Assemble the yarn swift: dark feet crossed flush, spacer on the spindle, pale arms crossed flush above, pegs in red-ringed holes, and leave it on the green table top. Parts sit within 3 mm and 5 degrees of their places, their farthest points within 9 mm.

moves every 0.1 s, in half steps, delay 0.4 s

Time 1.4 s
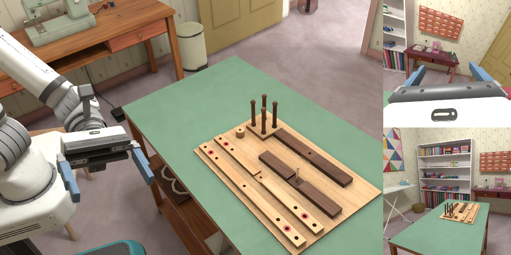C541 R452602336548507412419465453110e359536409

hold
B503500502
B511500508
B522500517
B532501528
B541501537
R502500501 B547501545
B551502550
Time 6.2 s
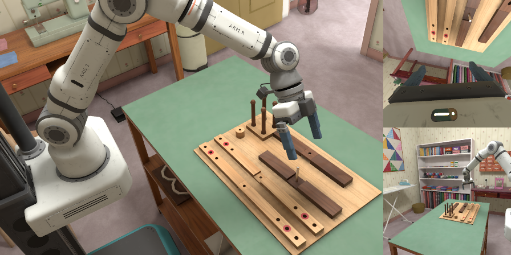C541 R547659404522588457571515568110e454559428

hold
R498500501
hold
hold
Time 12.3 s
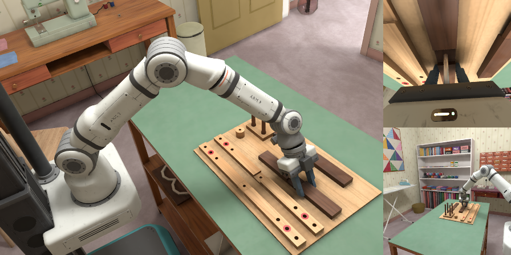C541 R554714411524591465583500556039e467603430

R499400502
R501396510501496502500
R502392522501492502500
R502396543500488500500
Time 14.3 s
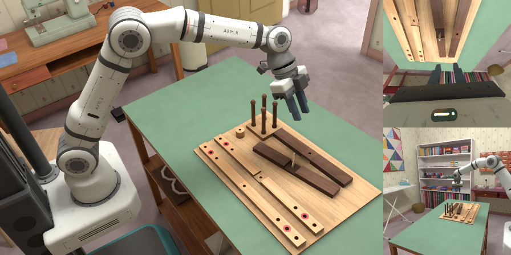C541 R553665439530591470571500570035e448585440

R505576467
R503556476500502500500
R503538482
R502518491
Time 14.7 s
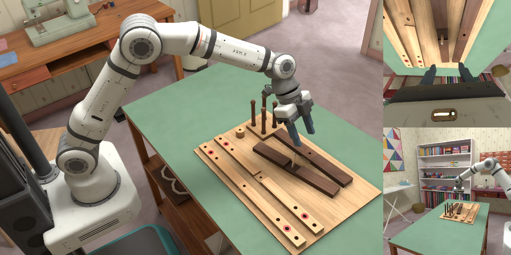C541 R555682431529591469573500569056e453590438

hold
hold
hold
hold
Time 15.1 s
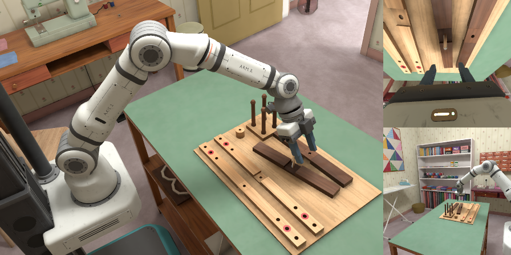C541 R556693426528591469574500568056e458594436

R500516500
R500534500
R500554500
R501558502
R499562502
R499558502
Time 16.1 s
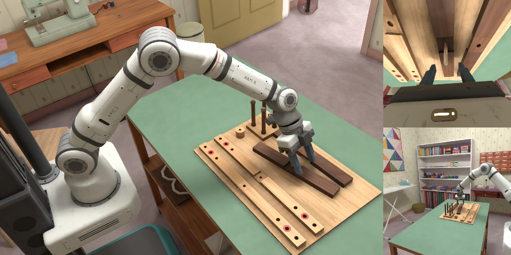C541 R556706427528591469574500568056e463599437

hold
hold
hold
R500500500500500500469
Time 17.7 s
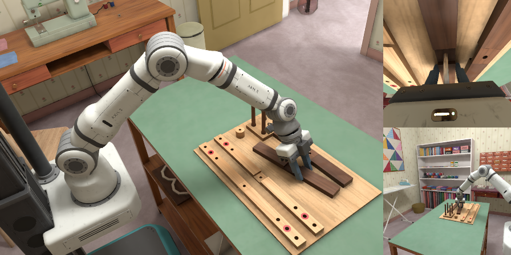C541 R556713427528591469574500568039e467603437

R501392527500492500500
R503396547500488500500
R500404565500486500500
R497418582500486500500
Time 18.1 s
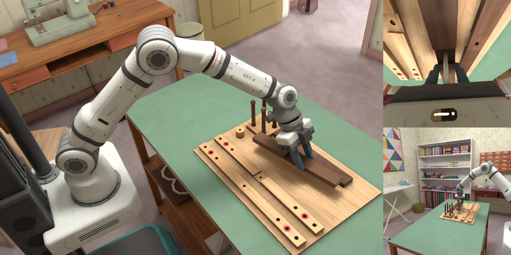C541 R556699427528591469574500568039e462597437

R493430592500486500500
R487446599500484500500
R483458607500484500500
R474470612500484500500
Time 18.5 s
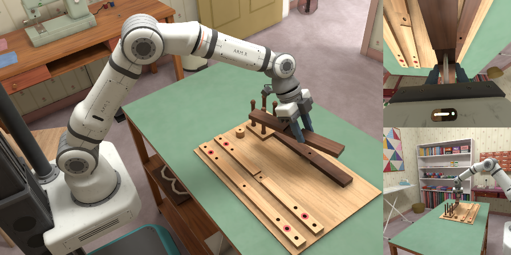C541 R556679438531591471567500574039e454590439

R470480611502486499500
R463490611502486499500
R459498610501486502500
R454508607501484502500
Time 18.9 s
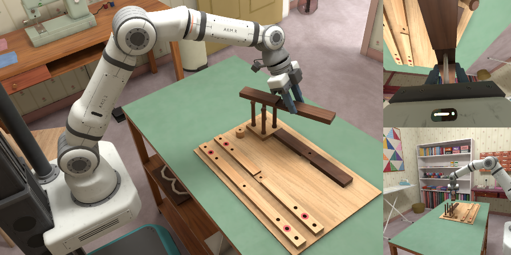C541 R553669458534590474559500581039e449587446

R451516604500484500500
R445524599500486500500
R443530598500486500500
R439540593501484502500
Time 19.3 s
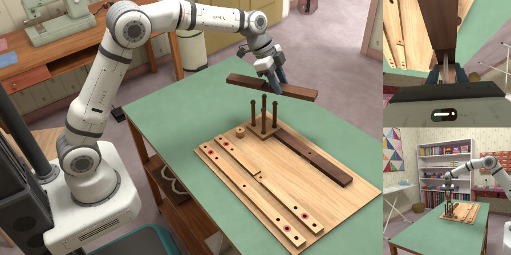C541 R545667480536591478551500586039e445587454

R438546587502484501500
R438554580502484501500
R439562576500486500500
R438570568500486500500
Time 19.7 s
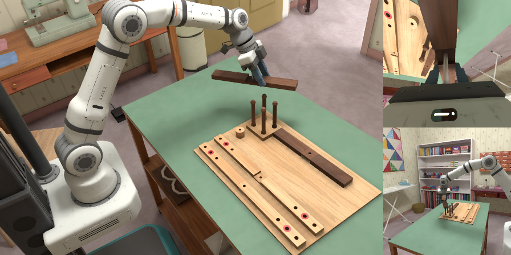C541 R535673500539590482542501591039e440587461

R441580561500486500500
R449588548501486502500
R459594539501486502500
R472592525502490501500
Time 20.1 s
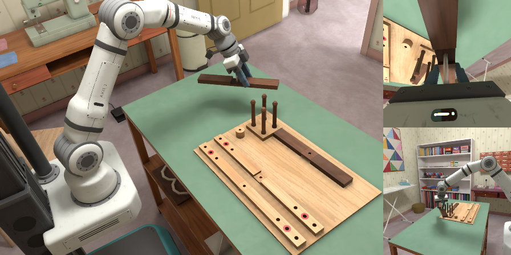C541 R522684517540590486532500595039e437588469

R481582514
R491560505500498500500
R496542501
R500528500
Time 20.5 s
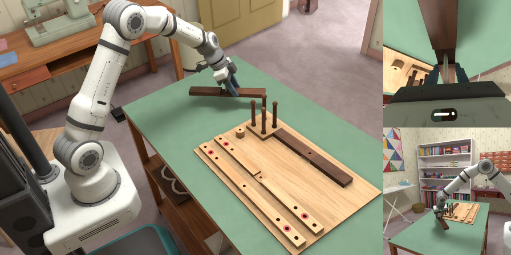C541 R513702526541591490523501597039e437593477

R499518498
R500510500
hold
hold
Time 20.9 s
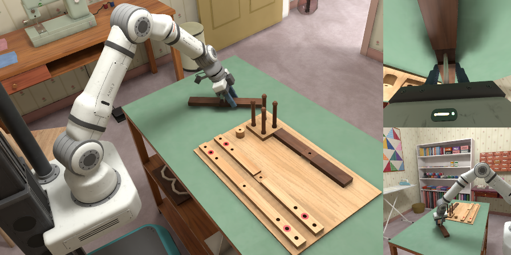C541 R511714527541591491521500598039e439598482

R500504500500500500517
hold
hold
hold
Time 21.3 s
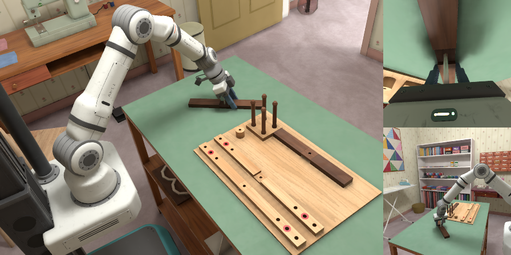C541 R511716527541591491521500598039e440600483

hold
hold
hold
hold
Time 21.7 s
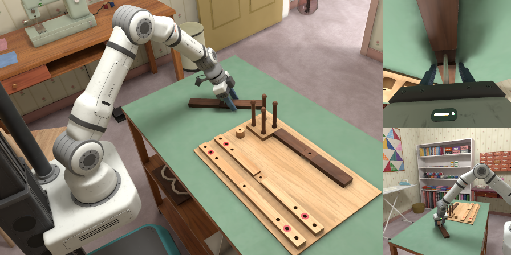C541 R511716527541591491521500598056e440600483

R500480500
R499458498500496500500
R503434497500486500500
R506424492500476500500
R511422488500468500500
R513428482500462500500
R520434475500460500500
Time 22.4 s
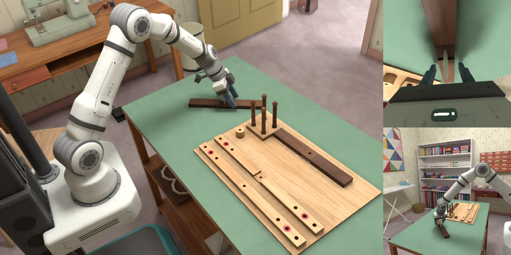C541 R511712527541591491521500598056e439598482

R523438472500460500500
R525442466500458500500
R528448461500458500500
R531454456500458500500
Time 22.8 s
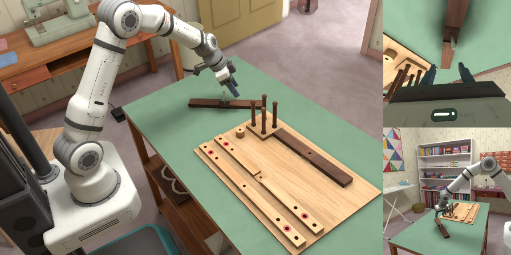C541 R513696524542591501496500600056e435589473

R535458455500458500500
R536464452499458498500
R535468448499460498500
R534474446500460500500
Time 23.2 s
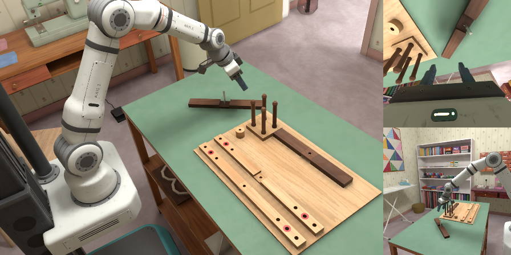C541 R519685517540591514468500595056e433583463

R536478446500458500500
R538482443500458500500
R538486443500458500500
R537490441500458500500
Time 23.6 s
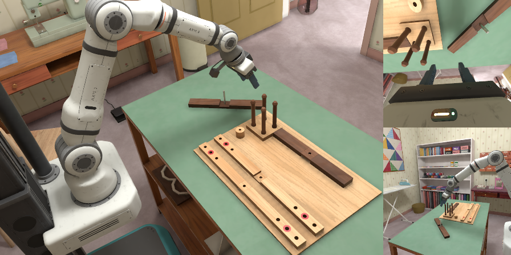C541 R526678507535590524443500582056e434580454

R539494441499458498500
R537498441499458498500
R537500441500458500500
R537504441500458500500
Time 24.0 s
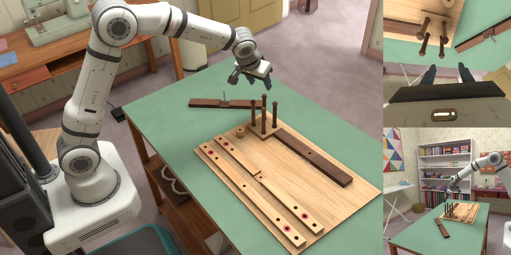C541 R533674496527590534422499563056e438581447

R537506441500460500500
R537510441499460498500
R537514441500460500500
R535518442500458500500
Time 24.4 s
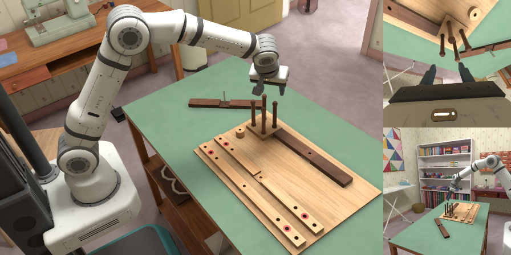C541 R541674484516590540407500538056e446585442

R535522442500458500500
R535524442500460500500
R533528442500460500500
R532534445500460500500
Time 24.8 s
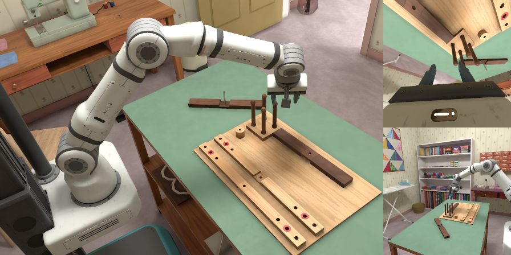C541 R548676472504590543401500510056e457593437

R531538447500460500500
R529546450500460500500
R526552455500460500500
R522562460500464500500
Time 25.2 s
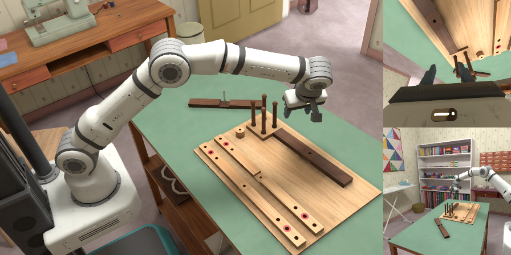C541 R555681461492590543402500481056e469605432

R518566468500472500500
R511560480500484500500
R505544490
R501522498499498498500
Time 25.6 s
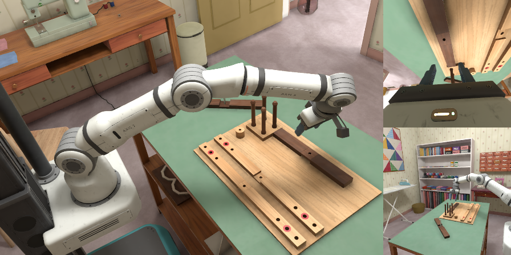C541 R561690451480590539411500454056e480622429

hold
hold
hold
hold
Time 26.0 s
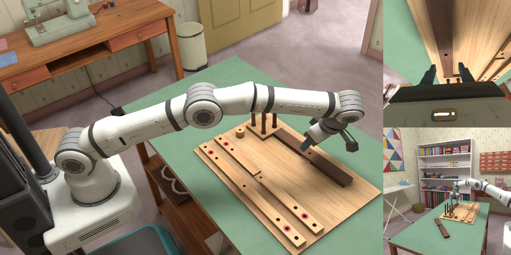C541 R563701447476590536416500446056e485636427

R500512500
R502526499
R502538499501500502500
R502540499
R500536500
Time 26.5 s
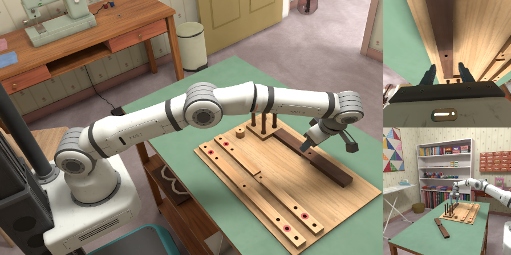C541 R563702447476590536416500445056e485636427

R500528500
R500516500
hold
hold
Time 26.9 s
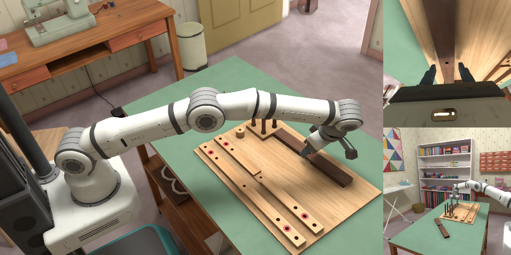C541 R564709447476590536416500445056e486640427

hold
hold
R498500501500500500469
hold
R500498500
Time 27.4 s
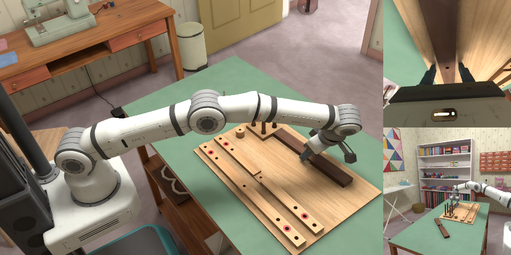C541 R564712447476590536416500445056e487641427

hold
hold
hold
hold
hold
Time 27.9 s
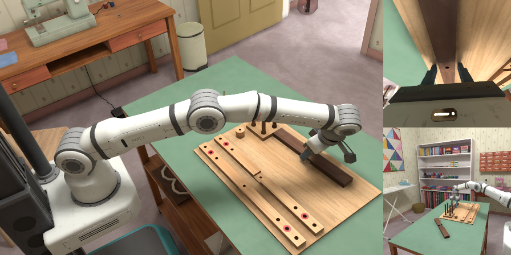C541 R564712447476590536416500445047e487641427

R500482500
R500460500
R500432500
R498414499
R499404498
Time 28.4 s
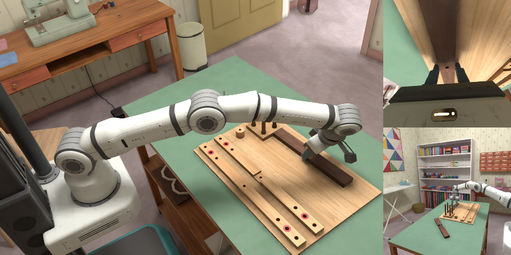C541 R564712447476590536416500445040e487641427

R500402500
R500404500
R495406506
R480424525502506499500
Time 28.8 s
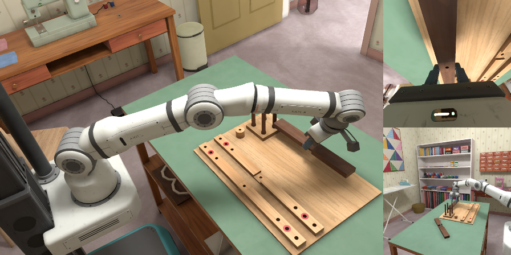C541 R564698447476590536416500445040e485637427

R466446547502510499500
R448460565500514500500
R439470578498518501500
R433476586500524500500
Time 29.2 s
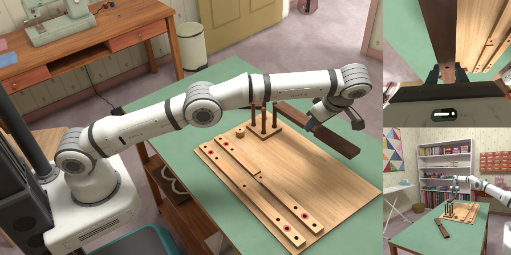C541 R563679448476590536416500445040e485635427

R429478591500526500500
R429484591500524500500
R431490591500524500500
R431492591500524500500
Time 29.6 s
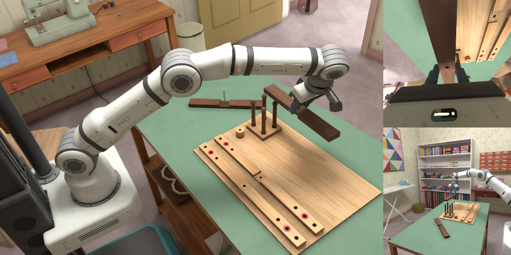C541 R553672461480590539411500455040e474612432

R431494591501524502500
R429498593501524502500
R431504591500524500500
R431508591500524500500
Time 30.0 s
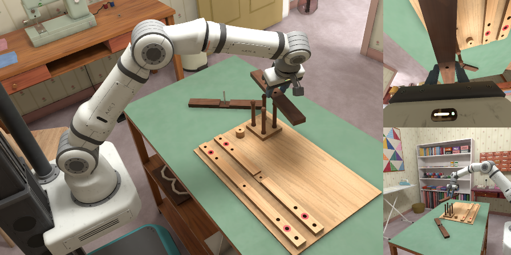C541 R539670480488590542404500472040e459595439

R431512591500524500500
R432520590500524500500
R432526588500524500500
R435538583500524500500
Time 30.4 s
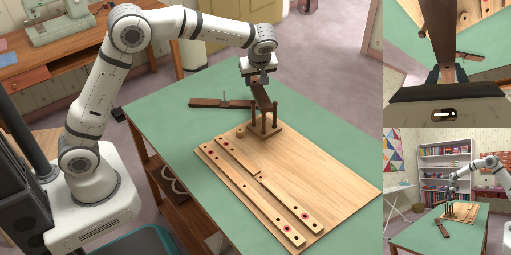C541 R525670499495590543401500489040e446586445

R439550578500524500500
R449564567501522502500
R460574549502518501500
R475572530502512499500
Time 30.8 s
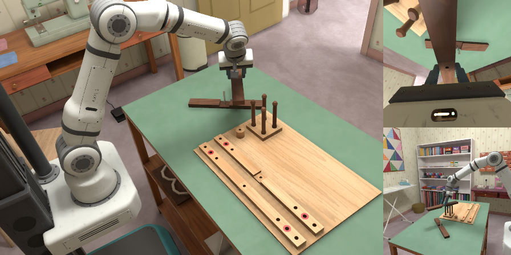C541 R511675517503590543400500506040e437581452

R489556513
R497534505
R500514500
hold
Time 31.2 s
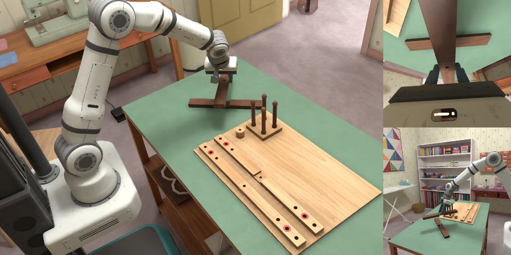C541 R501688529509590543402499521040e434582459

hold
hold
hold
hold
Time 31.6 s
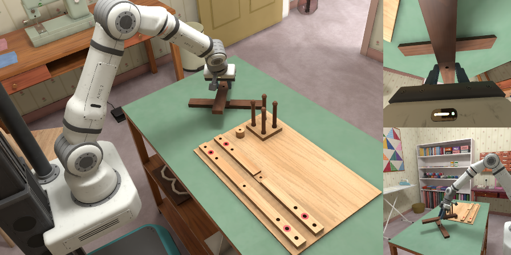C541 R501695530510590543402500522040e436584462

hold
R498510501
R498520501
R498522501
R500516500
R500518500
R500526500
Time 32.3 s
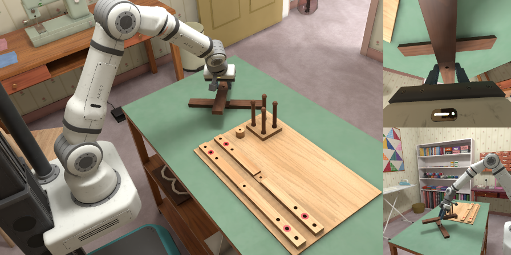C541 R501696530509590543402500522040e436585462

R500538500
R500544500
R500546500
R500544500
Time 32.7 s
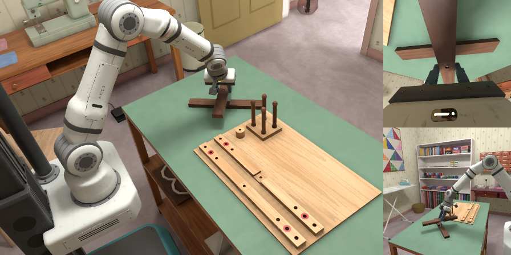C541 R501699530510590543402500522040e438586464

R500534500
R500524500
R500512500
hold
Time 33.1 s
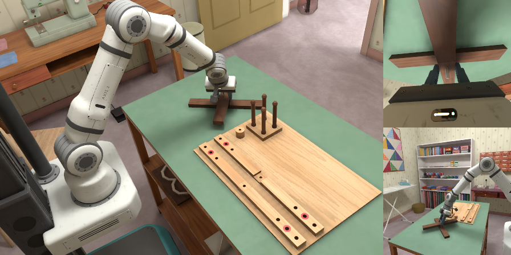C541 R501708530509590543402500522040e441590466

hold
R500504500498500501510
R500502500
hold
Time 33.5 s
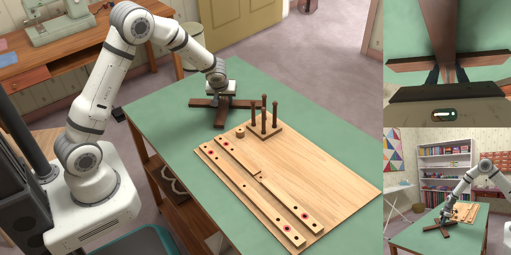C541 R501712530510590543402500522040e444592468

R500500500
R501498502
R501494502
R501488504
R501484504
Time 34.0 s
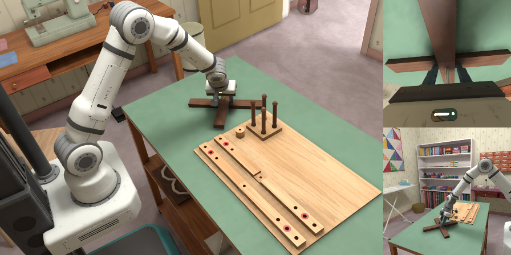C541 R500712530510590543402500522050e443592468

R502482506
R502482506
R501488504
hold
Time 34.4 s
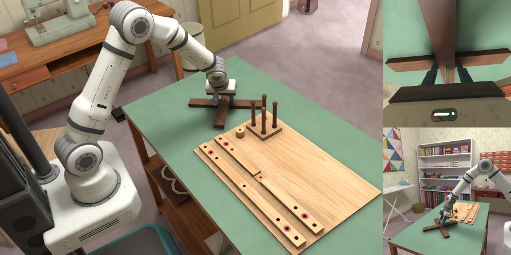C541 R501711531510590542402500522050e443591468

R500500500
hold
hold
R500500500500500500467
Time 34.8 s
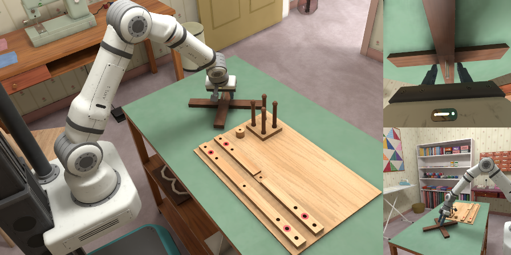C541 R501708532510590543402500522050e442590467

hold
hold
hold
hold
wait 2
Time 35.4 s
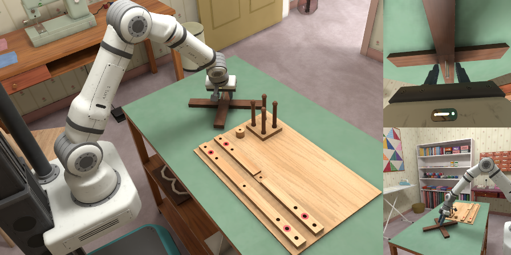C541 R501708532510590543402500522037e442590467

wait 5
R500506500
R500516500
R500528500
R500532500
R499532498
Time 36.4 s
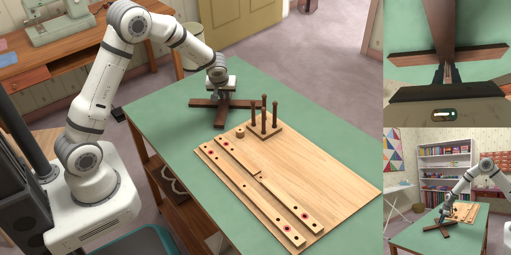C541 R501708532510590543402500522017e442590467

R499534498
R499540498
hold
hold
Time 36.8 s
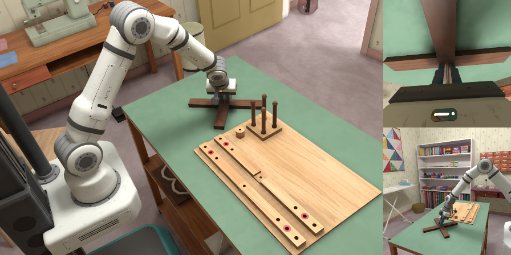C541 R501712532510590543402500522016e444592468

R498524499497500503530
R498506499
R499476498
R500446492496502501500
